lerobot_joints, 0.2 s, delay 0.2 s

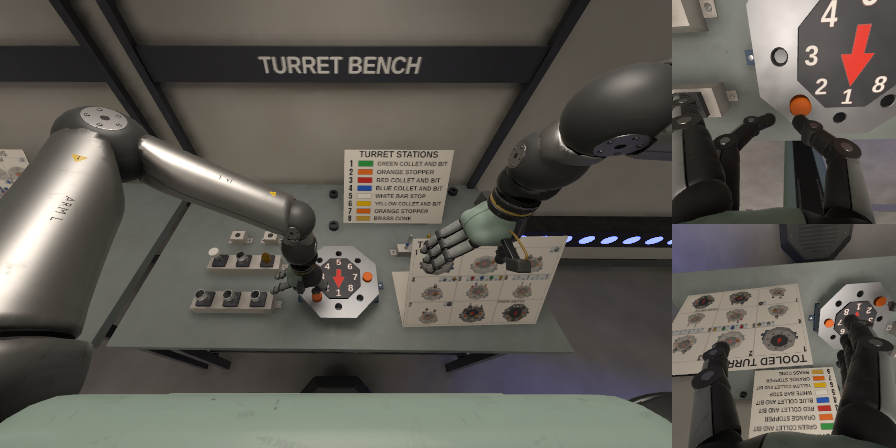R joints 141 56 -123 138 -78 26 77, 373 -265 354, 0 0 -100, 0 100 0, 126, tips 0 -75 145, 23 74 147, 0 74 147, -23 74 147. L joints 99 17 -124 117 -59 -6 -92, 407 81 119, 2 2 -100, -13 -99 -2, 19, tips 0 19 144, 23 -98 133, 0 -18 146, -23 -97 133. Torso joints 848. Base. Head 0 50. Camera 132 -3 751, 64 0 -77, 0 -100 0
{"right_j1.pos": 141.0, "right_j2.pos": 56.1, "right_j3.pos": -123.4, "right_j4.pos": 138.1, "right_j5.pos": -77.5, "right_j6.pos": 25.6, "right_j7.pos": 76.7, "right_grip.pos": 100, "right_thumb_x.pos": 0.0, "right_thumb_y.pos": -75.3, "right_thumb_z.pos": 145.1, "right_index_x.pos": 23.0, "right_index_y.pos": 73.7, "right_index_z.pos": 146.7, "right_middle_x.pos": 0.0, "right_middle_y.pos": 73.7, "right_middle_z.pos": 146.7, "right_ring_x.pos": -23.0, "right_ring_y.pos": 73.7, "right_ring_z.pos": 146.7, "left_j1.pos": 99.5, "left_j2.pos": 17.3, "left_j3.pos": -124.1, "left_j4.pos": 116.6, "left_j5.pos": -59.2, "left_j6.pos": -6.4, "left_j7.pos": -92.4, "left_grip.pos": 15, "left_thumb_x.pos": 0.0, "left_thumb_y.pos": 19.0, "left_thumb_z.pos": 144.2, "left_index_x.pos": 23.0, "left_index_y.pos": -97.8, "left_index_z.pos": 133.5, "left_middle_x.pos": 0.0, "left_middle_y.pos": -17.6, "left_middle_z.pos": 145.8, "left_ring_x.pos": -23.0, "left_ring_y.pos": -97.3, "left_ring_z.pos": 133.5, "t1.pos": 848.4, "forward.pos": 0.0, "left.pos": 0.0, "turn_left.pos": 0.0, "pan.pos": 0.0, "tilt.pos": 50.0}

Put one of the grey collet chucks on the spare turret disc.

{"right_j1.pos": 141.0, "right_j2.pos": 56.1, "right_j3.pos": -123.5, "right_j4.pos": 138.0, "right_j5.pos": -77.5, "right_j6.pos": 25.5, "right_j7.pos": 76.6, "right_grip.pos": 100, "right_thumb_x.pos": 0.0, "right_thumb_y.pos": -75.3, "right_thumb_z.pos": 145.1, "right_index_x.pos": 23.0, "right_index_y.pos": 73.6, "right_index_z.pos": 146.8, "right_middle_x.pos": 0.0, "right_middle_y.pos": 73.6, "right_middle_z.pos": 146.8, "right_ring_x.pos": -23.0, "right_ring_y.pos": 73.6, "right_ring_z.pos": 146.8, "left_j1.pos": 101.3, "left_j2.pos": 28.0, "left_j3.pos": -124.5, "left_j4.pos": 120.9, "left_j5.pos": -61.1, "left_j6.pos": -5.9, "left_j7.pos": -81.2, "left_grip.pos": 38, "left_thumb_x.pos": 0.0, "left_thumb_y.pos": 32.9, "left_thumb_z.pos": 145.0, "left_index_x.pos": 23.0, "left_index_y.pos": -101.5, "left_index_z.pos": 129.8, "left_middle_x.pos": 0.0, "left_middle_y.pos": -31.4, "left_middle_z.pos": 146.7, "left_ring_x.pos": -23.0, "left_ring_y.pos": -102.1, "left_ring_z.pos": 129.7, "t1.pos": 848.5, "forward.pos": -0.1, "left.pos": -0.1, "turn_left.pos": 0.0, "pan.pos": 0.1, "tilt.pos": 49.9}
